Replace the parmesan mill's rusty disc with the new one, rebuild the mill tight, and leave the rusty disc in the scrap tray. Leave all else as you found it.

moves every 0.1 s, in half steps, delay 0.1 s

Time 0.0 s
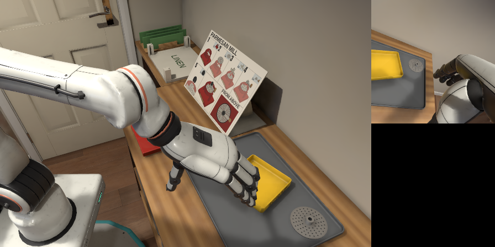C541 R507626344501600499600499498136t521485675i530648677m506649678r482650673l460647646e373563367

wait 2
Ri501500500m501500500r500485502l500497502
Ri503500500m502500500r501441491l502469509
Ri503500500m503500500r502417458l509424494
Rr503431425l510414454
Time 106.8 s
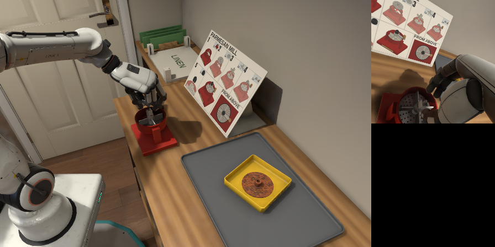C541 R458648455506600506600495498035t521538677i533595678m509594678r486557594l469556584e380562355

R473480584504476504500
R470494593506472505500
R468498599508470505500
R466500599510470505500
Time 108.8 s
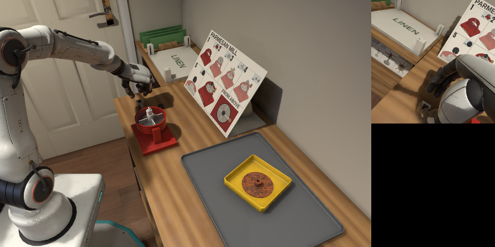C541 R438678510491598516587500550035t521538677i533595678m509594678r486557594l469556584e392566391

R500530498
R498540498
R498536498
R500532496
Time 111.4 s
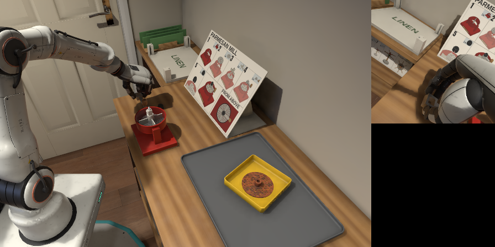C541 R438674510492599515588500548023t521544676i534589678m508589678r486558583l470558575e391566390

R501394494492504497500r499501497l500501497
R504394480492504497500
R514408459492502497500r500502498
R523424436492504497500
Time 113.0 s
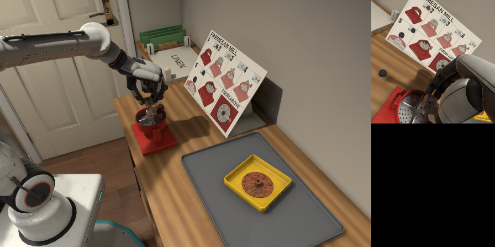C541 R459649456500600501591500540023t521544676i534589678m508589678r486561579l469559572e376563352

hold
hold
hold
R500500498498498500500
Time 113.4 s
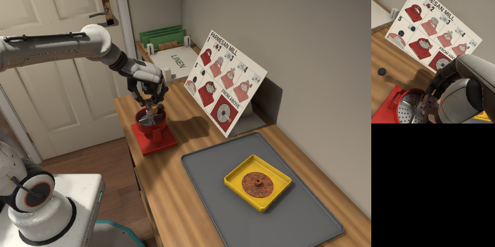C541 R459649456500600500591500540023t521544676i534589678m508589678r486561579l469559572e376563352

R498504498496494498500
R498506498498494498500
R498508498500496500500
R500508498500498500500
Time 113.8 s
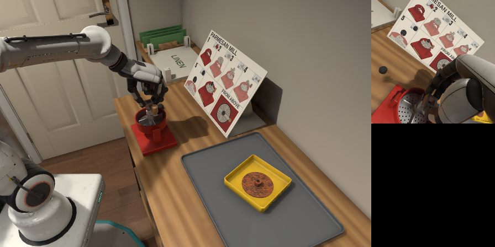C541 R459650456501600499590500544023t521544676i534589678m508589678r486561579l469559572e376563352

R500508498
R500508498
R500510498
R500510498
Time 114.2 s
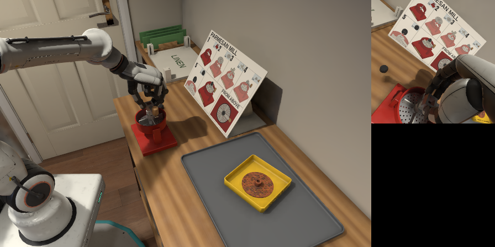C541 R459652456501600499590500544023t521544676i534589678m508589678r486561579l469559572e376563353

R500508498
R500508498
R500508496
R498508496
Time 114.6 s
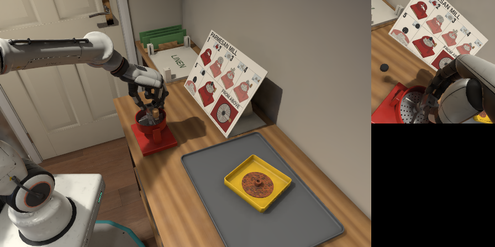C541 R459654456501600499590500544023t521544677i534588678m508589678r486561579l469559572e377563353

R500512498
R500514498
R500510498
R500508498
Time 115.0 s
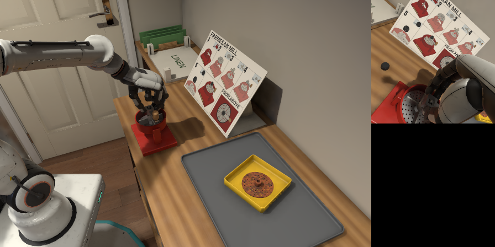C541 R459657456501600499590500544023t521544677i534588678m508589678r486561579l469559572e377563354

R500508498
R500508498
R502508498
R502506498
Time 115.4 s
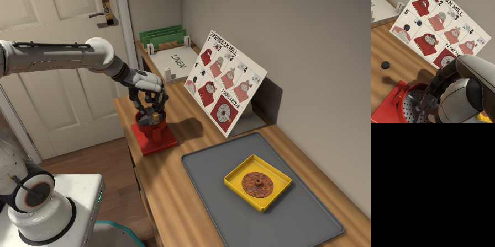C541 R459659456501600499590500544023t521544677i534588678m508588678r486561579l469559572e377563355

hold
R500502496
hold
hold
R500498498
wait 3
Rt501509498i499496499m500496499
Rt500501500i500499500m500499500
Rt500499500i500501500m500501500
R500500498t500499500i500502500m500502500
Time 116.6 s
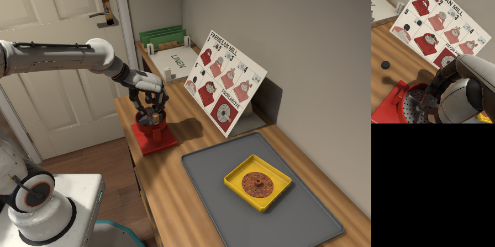C541 R459659456501600499590500544026t521542677i534589678m508589678r486561579l469559572e377563354

Rt500499500i500502500m500502500
Rt500498500i500503500m500503500
Rt500496500i500504500m500504500r500498503l501498503
Rr500498505l500498505
Rr500495507l501496506
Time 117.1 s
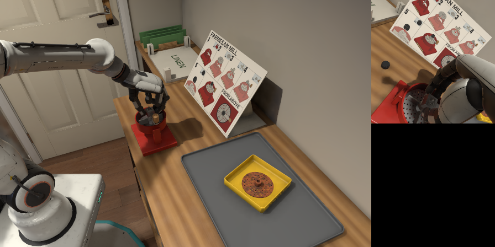C541 R459659456501600499590500544033t521539677i533593678m509593678r486560581l469558574e377563355

Rt500500499r500498508l501498507
R500492498r500500506l500500505
R500478498r500501505l500501504
R500458498l501500503
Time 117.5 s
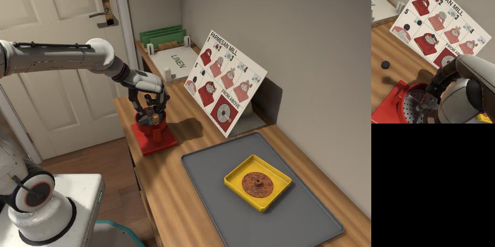C541 R459658456501600499590500544035t521538676i533594678m509594678r486558590l469556582e377563354

R500436502500496500500r500500503l501500502
R501428514500488500500r500500502l501500502
R504442543500470502500l500500501
R507462569500452502500
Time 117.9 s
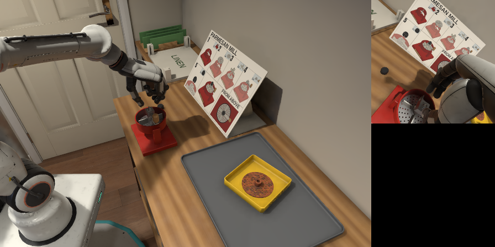C541 R459645458502600499587499550035t521538676i533594678m508594678r486558593l470556584e377563354

R510484581500444502500
R509496583502442502500
R509502585504440502500
R507504583506442503500
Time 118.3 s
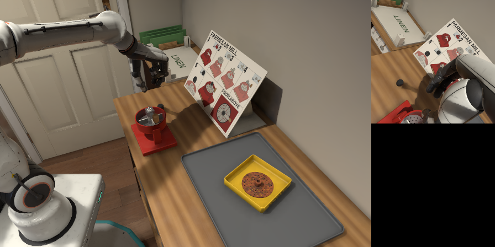C541 R460642476501600497559502581035t521538676i533594678m508594678r486558594l470556585e385562367

R509516585506440503500
R509532585506440503500
R506556575506448503500
R506578561506458503500
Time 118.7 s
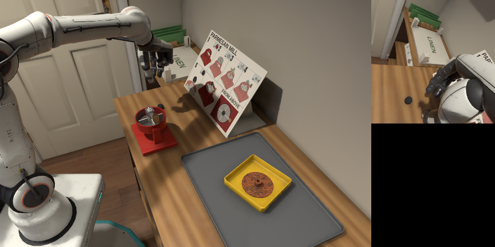C541 R462647494501600498518502598035t521538676i533594678m508594678r486558594l470556585e399565384

R504596541506472503500
R502602522506486501500
R499598506504494500500
R498582498
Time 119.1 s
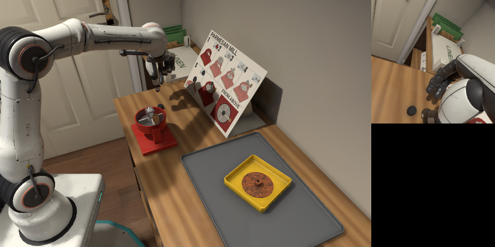C541 R463667503500600499500501600035t521538676i533594678m508594678r486558594l470556585e407570394

R498560496
R498538498
R498516498
hold
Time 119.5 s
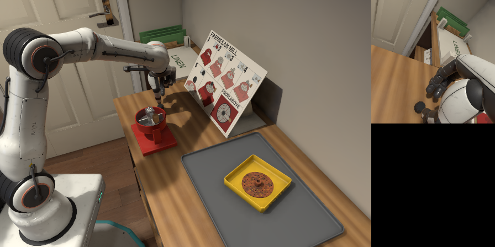C541 R463679503500600500499500600035t521538676i533594678m508594678r486558594l470556585e409572396

R498500498
hold
hold
R498500498
R498514498
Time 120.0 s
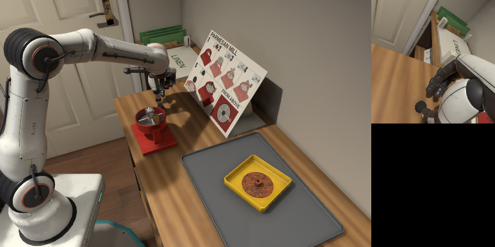C541 R463679502500600500500500600035t521538676i533594678m508594678r486558594l470556585e409572396

R500530498
R500538498
R500536498
R498532498
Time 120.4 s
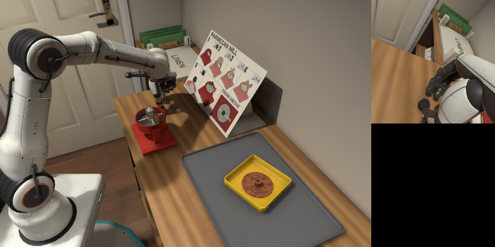C541 R463686503500600500500500600035t521538676i533594678m508594678r486558594l470556585e411573398

R498526498
R498512498
hold
hold
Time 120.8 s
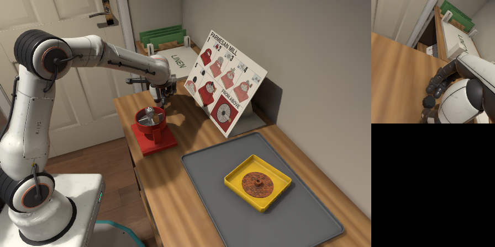C541 R463690502500600500499500600035t521538676i533594678m508594678r486558594l470556585e412574399

Rt500504501i500494500m500495500
hold
Rt500504500i500494500m500495500
Rt500506500i500494500m500495500
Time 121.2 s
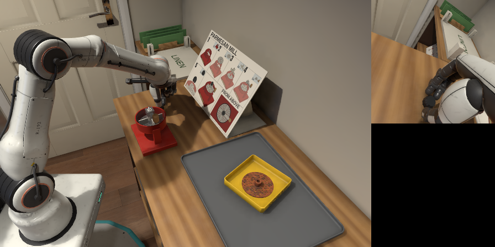C541 R463690502500600500500500600026t521541677i533588678m508589678r486558594l470556585e412574399

Rt500506500i500494500m500495500
Rt501500500i500499500m500495500
Rt501505498i499497498m500498498l500500499
Rt501511497i499495498m500497498r500500496l500500497
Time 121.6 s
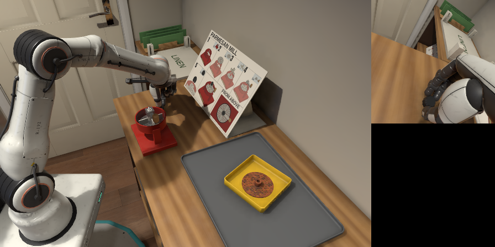C541 R463690502500600500500500600022t522542677i534586678m508586678r486558593l470556584e412574399

Rt501516496i499493498m500496498l501501496
Rt500514496m500495498r500500496l501501496
R500490500i499492498m500494498r499500496l501501496
R500472500r499500496
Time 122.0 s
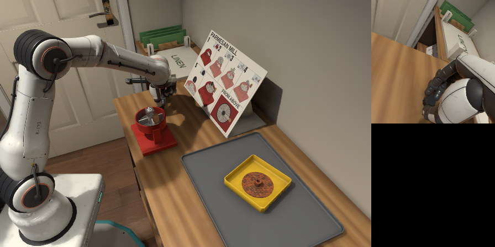C541 R463690502500600500500500600020t521545676i534586678m509587678r486558588l470557579e412574399

R500448498500494500500r500501496l501501497
R498426498500486500500r500501496l500501497
R498410498500478500500
R500398500500474500500r500501496l500501497
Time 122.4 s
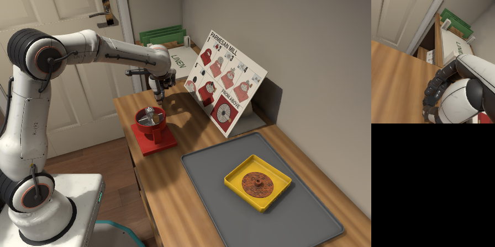C541 R462676502500600500490500600020t521544676i534585678m509586678r486558584l469558576e410572396

R501390494500470502500
R499392488500468502500r500501497l500501497
R499400472500466502500r499502498
R495414451498466502500
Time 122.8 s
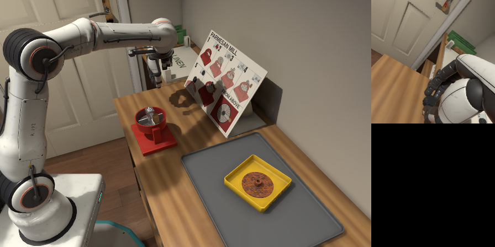C541 R462653500501600501467499595020t521544676i534585678m509586678r486559580l469559572e410571393

R493432429498466502500
R491452411498466502500
R491472396498466504500
R489488392498470504500
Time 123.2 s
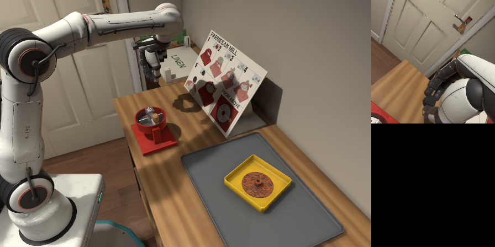C541 R461643482501600502445499583020t521545676i534585678m509586678r486560580l469559572e408568386

R489496392496472504500
R489498394496474502500
R492508407496478502500
R493524429496482504500
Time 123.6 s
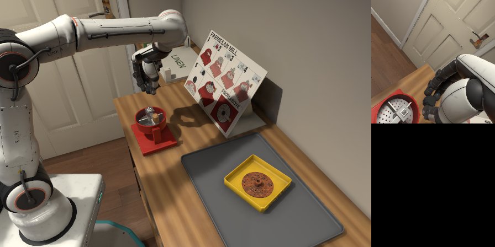C541 R459643460502600502430499572020t521545676i534585678m509586678r486560580l469559572e403565378

R494534457496488504500
R498532482
R499522494
R498510498
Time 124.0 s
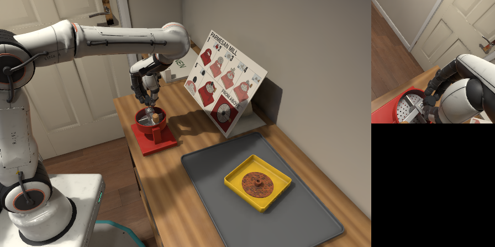C541 R459650455500600501427500568020t521545676i534585678m509586678r486560580l469559572e404565378

hold
R498498498498500500500
hold
hold
